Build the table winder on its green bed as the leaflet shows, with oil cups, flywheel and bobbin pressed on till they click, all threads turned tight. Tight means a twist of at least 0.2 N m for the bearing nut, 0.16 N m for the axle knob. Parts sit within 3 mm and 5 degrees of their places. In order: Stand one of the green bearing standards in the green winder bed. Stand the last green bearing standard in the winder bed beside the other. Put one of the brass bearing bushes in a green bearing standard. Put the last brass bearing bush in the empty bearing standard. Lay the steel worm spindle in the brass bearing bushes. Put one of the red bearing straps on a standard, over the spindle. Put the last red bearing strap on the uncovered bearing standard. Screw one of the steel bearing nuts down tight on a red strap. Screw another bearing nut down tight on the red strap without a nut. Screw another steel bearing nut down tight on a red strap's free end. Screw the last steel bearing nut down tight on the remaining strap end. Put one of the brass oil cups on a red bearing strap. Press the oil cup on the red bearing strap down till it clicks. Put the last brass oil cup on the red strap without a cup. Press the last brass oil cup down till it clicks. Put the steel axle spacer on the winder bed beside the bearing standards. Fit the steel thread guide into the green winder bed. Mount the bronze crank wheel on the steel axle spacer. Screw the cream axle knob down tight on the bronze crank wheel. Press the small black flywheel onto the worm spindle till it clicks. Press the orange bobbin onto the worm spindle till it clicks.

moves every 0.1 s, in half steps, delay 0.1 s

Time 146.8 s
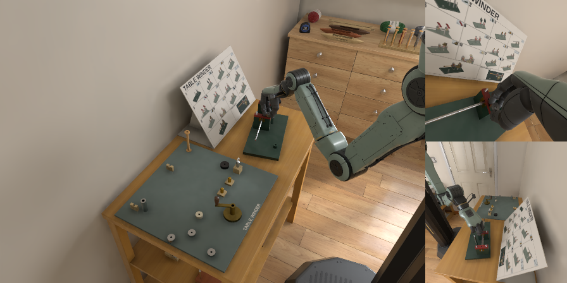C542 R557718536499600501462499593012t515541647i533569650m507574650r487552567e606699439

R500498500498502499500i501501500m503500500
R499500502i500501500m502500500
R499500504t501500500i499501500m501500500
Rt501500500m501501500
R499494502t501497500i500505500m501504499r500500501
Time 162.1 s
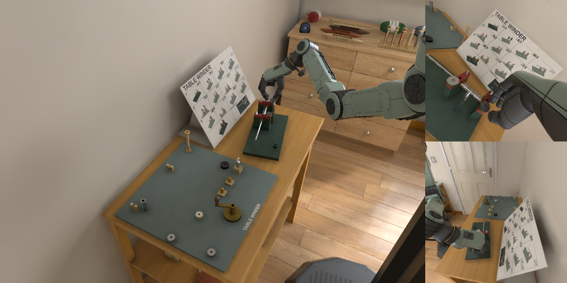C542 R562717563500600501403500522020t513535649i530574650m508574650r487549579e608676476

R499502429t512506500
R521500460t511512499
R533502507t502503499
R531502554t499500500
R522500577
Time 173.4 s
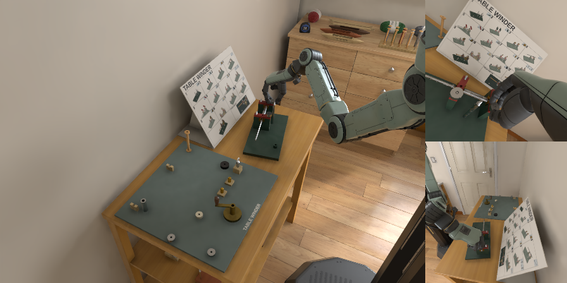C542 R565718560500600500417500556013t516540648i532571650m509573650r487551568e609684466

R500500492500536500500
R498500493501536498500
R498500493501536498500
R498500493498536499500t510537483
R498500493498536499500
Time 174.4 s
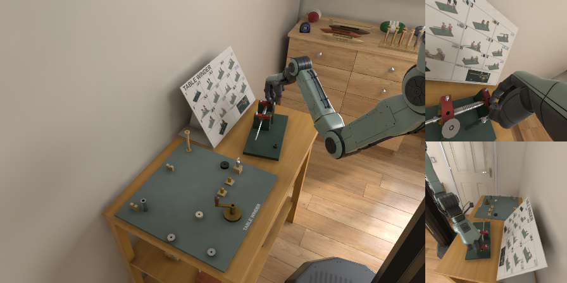C542 R564718560500600500463500593012t518541648i531572650m507573650r487551568e605691456

hold
R494500490500514500500t508537484i496478491m498480490
R494498486500526500500
R493498488498518499500m499479489
hold
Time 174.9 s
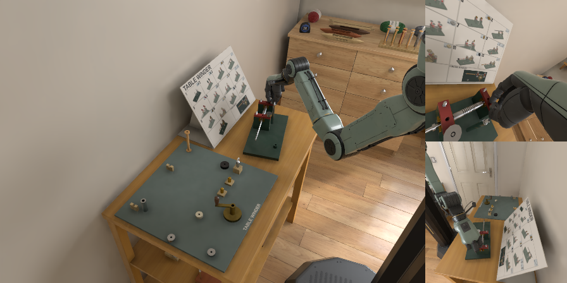C542 R564718559500600501475499597012t519542648i532573650m507574650r487551568e604691455

hold
hold
Rt505527489i496482493m498484492
R494500492t502510497i498494498m499494498
R493500496t500499500i500501500m501500500
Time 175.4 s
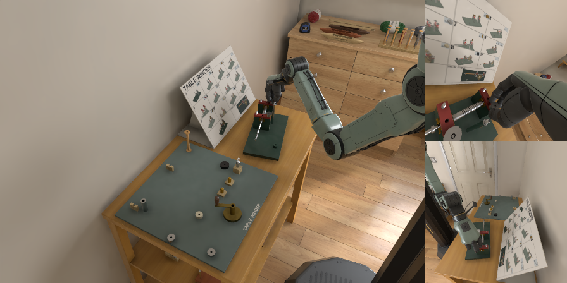C542 R564718559500600500476500597013t519542648i532573650m507575650r487551568e603691455

Rm501500500
R494500498t501499500m501500500
R496500501499498502500i500501500m501499499
R498500501500482500500t501498500i500503500m501501499
R498500499500466500500t501494500i499506500m500504499r500499503
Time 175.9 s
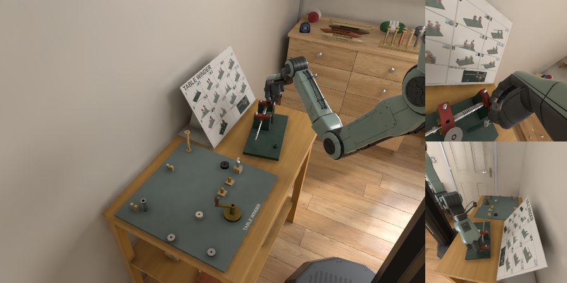C542 R564718559500600500470500595020t519538649i532575650m509579651r487551568e604691456

R500500500500460500500t501489500i499509500m500508499r500497507
R502500501500460500500t500492500i499506500r500497508
R502500501498460501500t499497500m500502500r500499507
R500500500498460501500m499498500r500500505
R500500500500460500500
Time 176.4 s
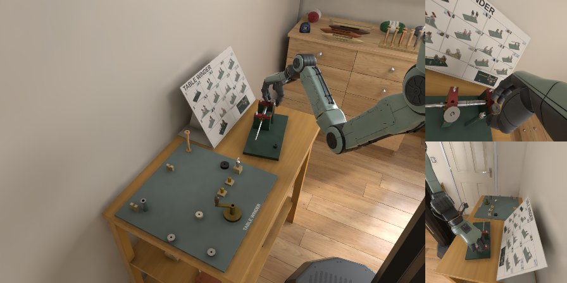C542 R564718559500600500436501576035t519529649i531583650m508584650r487549578e607688461

R500500500500460500500m500498500
R500500500499460502500r500500501
R500500500498460501500
R502500501498460499500i500499499
R500500500500460500500
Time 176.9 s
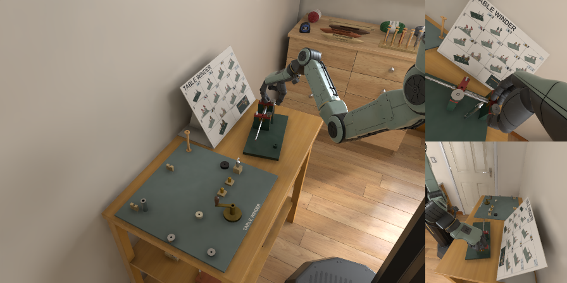C542 R564718559501600499411501546034t519529649i531583650m508583650r487548580e609683469

R500500500500460500500
R498498499500464500500
R498498499499478502500i500501501
hold
hold
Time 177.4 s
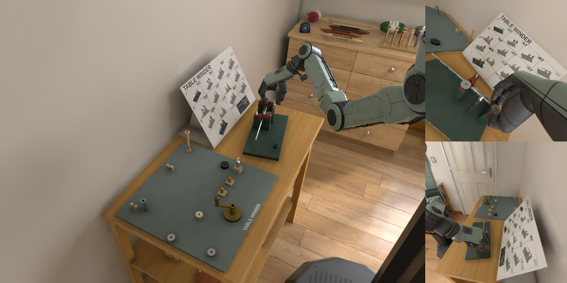C542 R563718559500600500402500521034t519529649i531583650m508582650r487548580e609677475

hold
hold
R500500500
R504500501
hold
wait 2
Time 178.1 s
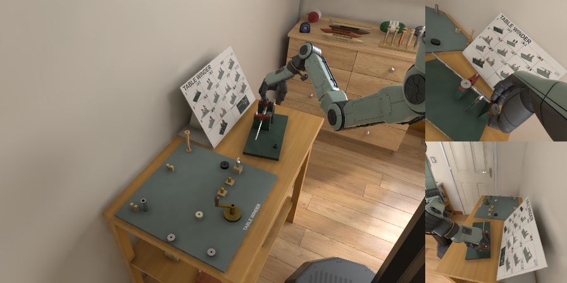C542 R564718559500600500402500522034t519529649i531583650m508582650r487548580e609677475

Rt500503500i500495500m500496500
Rt500505500i500494500m500495500
Ri500493500m500495500
Rt500504500i500493500m500495500
Rt500504500i500493500m500495500
Rt500504500i500493500m500495500
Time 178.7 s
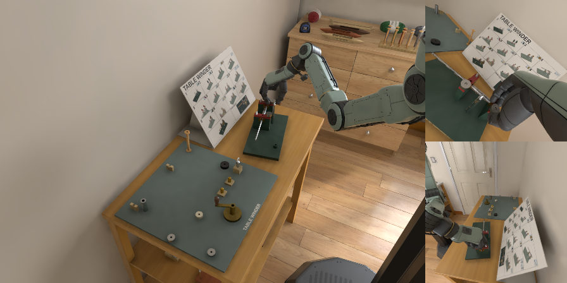C542 R564718559500600500402500522022t519534649i531575650m508576650r487548580e609677475

Rt500499500i500493500m500499500
Ri500493499
Rt501510498i499495498m499495498r500500499
Rt502525493i497491496m499488495r500500497
R502500501t503531489i497488494m499485493r500500496
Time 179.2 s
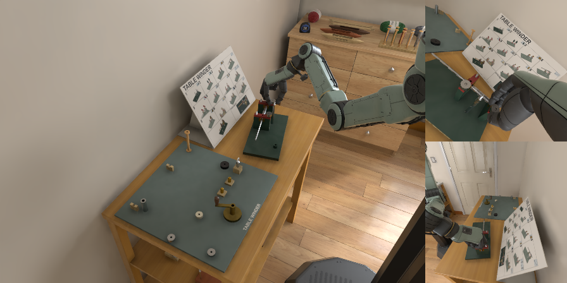C542 R564718559500600500402500522017t519535649i532567651m508574650r487548579e609677475

Ri497487495r500500496
R503500503t503530489i497485494m499484493r500500497
R508500502t503533487i496484494m499482492r500500497
R510500503501508498500t503536485i496483493m499480491r500500497
R507500504501520498500t502537483i495483492m499478489r500501497
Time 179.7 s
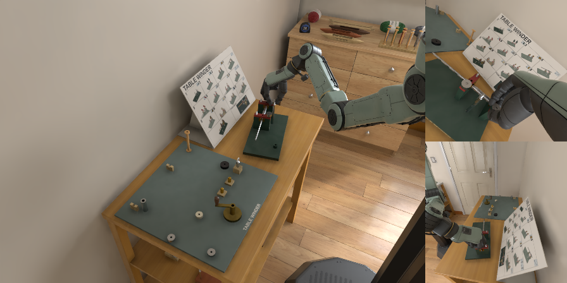C542 R564718559500600500403500522011t521540648i531566650m507574650r487549573e610678474

R507500504500528500500t502536484r500501497
R507500504500530500500t501535484i496482492m500477489r500501497
R507500504501530498500
R507500504501532498500t500533485r500501498
R507500504500532500500
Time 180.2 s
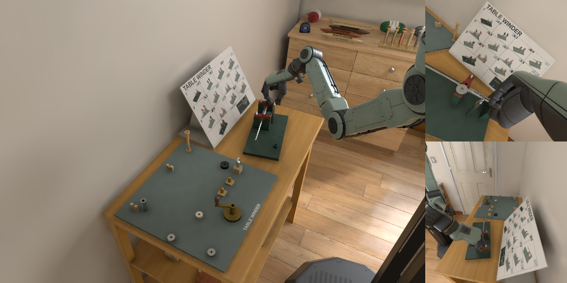C542 R564718559500600500411500546008t522542648i532563649m505574651r487550569e609684467

R508500502500532500500t499533485i495486494m501476488r500502499
R508500502501530498500
R508500502501530498500
R508500502501532498500
R508500502499532498500
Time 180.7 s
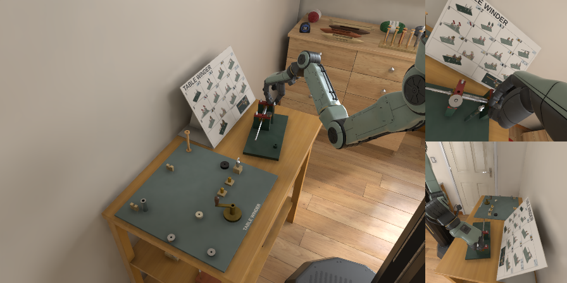C542 R564718559499600500426500567008t522542648i532564649m506575651r487552567e609687462

R508500502499530498500
R508500502500530500500t498533485i495485493m500474487
R508500500500524500500
R510500501501512498500
Rm507475486
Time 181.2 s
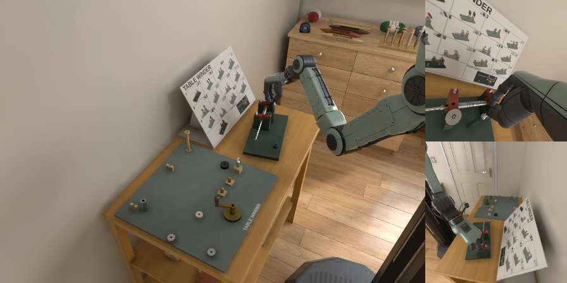C542 R563718559499600500446500584006t522544647i530564649m499573650r487552567e607690458

Rt496531485i498483492
hold
R514500502499510498500i496485493m501474487
R516500502499524498500t496532485i495488494
R518500501499524498500m499475488
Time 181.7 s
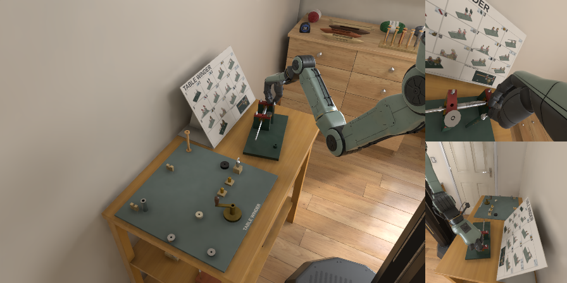C542 R563718559500600500452500588008t520543647i531562649m509577651r487552567e606690457

R520500503499514498500m498475489
hold
Rt507534484i496487493
R521500506
Rt503518494i498493497m497486496
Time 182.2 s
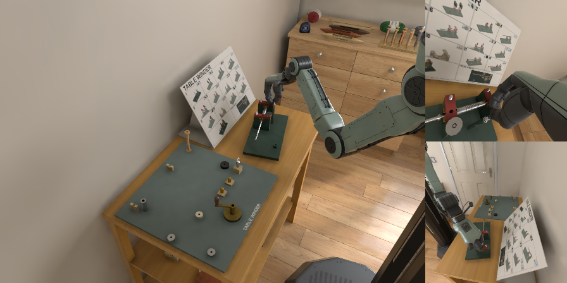C542 R563718558500600500459500591008t518543647i530562648m512579651r487552567e605691456

R521498508t499500500i501500500m500499500
R520498510t499499500i501500500m501500500
R519498514i500501500m501500500
Rt499500499m500500499
R516500511t499500499
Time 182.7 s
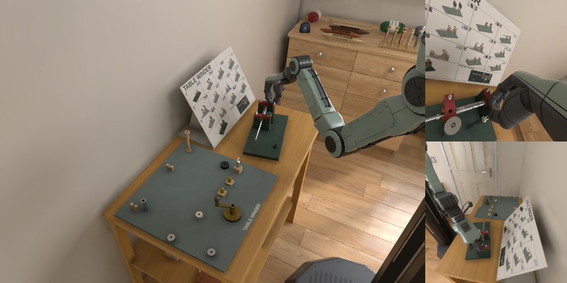C542 R564718559500600499459501591016t518539648i533568650m513581652r487552567e605690457

R514494510t499498499i498500498m500504499r500500501
R509488505t501493500i498509499m498506500r500498505
R508478502t502490500i498513498m497506499r500499506
R504466499t502492501i498512498m497502499r500499506
R500464500t501497501i499506500m498499499r500499506
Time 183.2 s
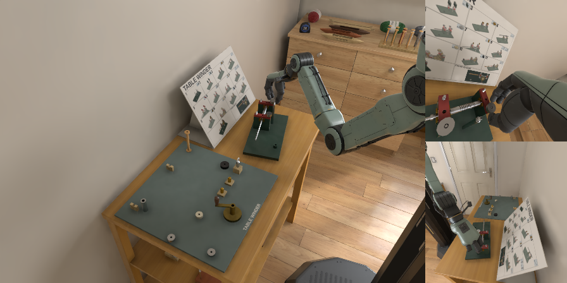C542 R566715561501600499460501592032t518532648i531579649m511586650r487551572e605689459

R498468499i500500501m499498500r500498505
R498480499m499497500r500498504
R499490502i500498501r500499502
hold
hold
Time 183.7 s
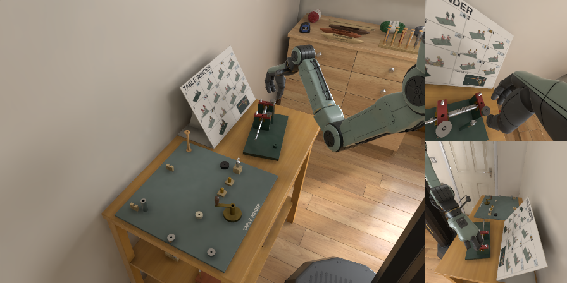C542 R566708561501600499460501592036t519529649i531583650m508583650r487548579e604688461

hold
R499502498500494500500
R499502498500486500500
R500504500500480500500
R499504502500476500500
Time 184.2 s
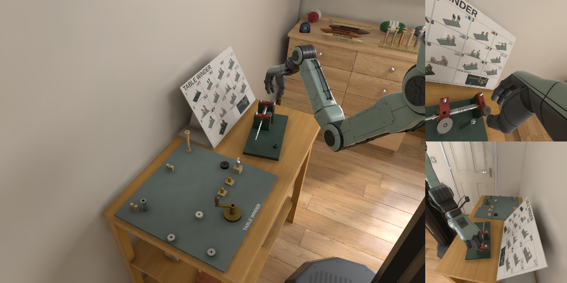C542 R565709560501600499451501587035t519529649i531583650m508583650r487548579e605687462

R500506500500472500500
R501506498502468501500
R499506498501464502500
R498504499499464502500
R499504502500464500500
